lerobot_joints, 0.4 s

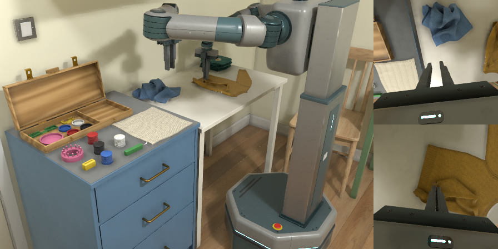R joints 82 26 -101 97 -100 77 -27, 598 -98 797, 0 0 -100, -99 -16 0, 3. L joints 99 54 -98 116 94 -88 62, 538 288 972, 0 1 -100, 0 -100 -1, 26. Torso joints 690. Base. Camera -596 1575 1548, 55 -69 -46, -78 -63 1
{"right_j1.pos": 81.6, "right_j2.pos": 26.1, "right_j3.pos": -100.5, "right_j4.pos": 96.6, "right_j5.pos": -99.5, "right_j6.pos": 77.0, "right_j7.pos": -27.0, "right_grip.pos": 2, "left_j1.pos": 99.3, "left_j2.pos": 54.0, "left_j3.pos": -97.6, "left_j4.pos": 116.4, "left_j5.pos": 94.3, "left_j6.pos": -87.6, "left_j7.pos": 61.8, "left_grip.pos": 20, "t1.pos": 689.6, "forward.pos": 0.0, "left.pos": 0.0, "turn_left.pos": 0.0}

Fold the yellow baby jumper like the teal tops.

{"right_j1.pos": 81.1, "right_j2.pos": 26.0, "right_j3.pos": -100.4, "right_j4.pos": 96.4, "right_j5.pos": -100.3, "right_j6.pos": 76.4, "right_j7.pos": -25.5, "right_grip.pos": 1, "left_j1.pos": 99.3, "left_j2.pos": 54.0, "left_j3.pos": -97.6, "left_j4.pos": 116.4, "left_j5.pos": 94.4, "left_j6.pos": -87.6, "left_j7.pos": 61.8, "left_grip.pos": 20, "t1.pos": 689.6, "forward.pos": 0.1, "left.pos": 0.0, "turn_left.pos": 0.0}
